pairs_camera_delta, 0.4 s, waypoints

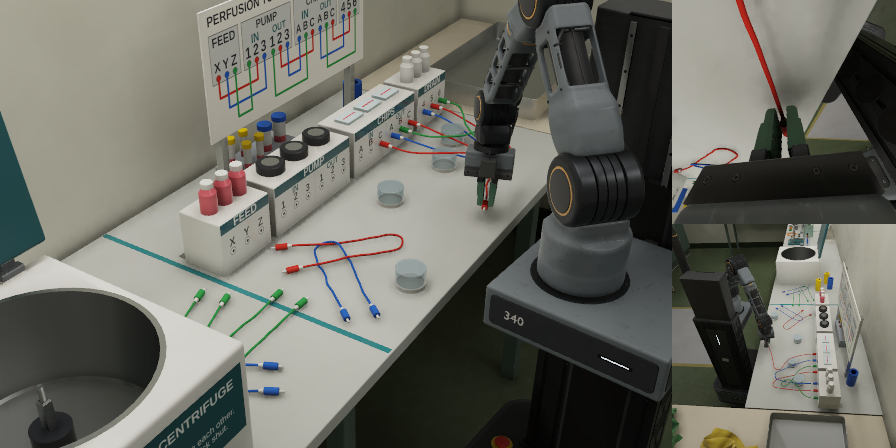R 308 -53 1710, -3 93 36, 97 12 -22, 11. Base. Camera 903, -2 -85 -53

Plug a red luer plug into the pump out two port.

position x=-2 y=-81 z=-30 rotation rx=+0.6 ry=+22.8 rz=+14.3 grip=-11 | base forward=+0 left=+0 turn_left=+0.0
